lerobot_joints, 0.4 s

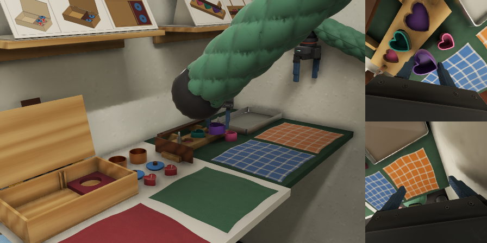R joints 22 33 -10 99 37 -113 14, 749 -437 214, 0 0 -100, 0 -100 0, 110. L joints 47 12 -62 72 45 -90 1, 828 -45 74, 0 0 -100, -75 -66 0, 56. Torso joints 915. Camera -91 787 475, 77 -56 -30, -60 -80 -2
{"right_j1.pos": 22.5, "right_j2.pos": 32.7, "right_j3.pos": -10.0, "right_j4.pos": 98.7, "right_j5.pos": 37.4, "right_j6.pos": -113.5, "right_j7.pos": 14.2, "right_grip.pos": 100, "left_j1.pos": 47.1, "left_j2.pos": 11.9, "left_j3.pos": -62.2, "left_j4.pos": 72.4, "left_j5.pos": 45.2, "left_j6.pos": -89.6, "left_j7.pos": 1.1, "left_grip.pos": 51, "t1.pos": 915.2}

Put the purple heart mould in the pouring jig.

{"right_j1.pos": 22.4, "right_j2.pos": 32.7, "right_j3.pos": -10.0, "right_j4.pos": 98.8, "right_j5.pos": 37.4, "right_j6.pos": -113.5, "right_j7.pos": 14.3, "right_grip.pos": 100, "left_j1.pos": 51.7, "left_j2.pos": 7.8, "left_j3.pos": -64.4, "left_j4.pos": 62.5, "left_j5.pos": 48.1, "left_j6.pos": -86.5, "left_j7.pos": -17.6, "left_grip.pos": 45, "t1.pos": 915.1}
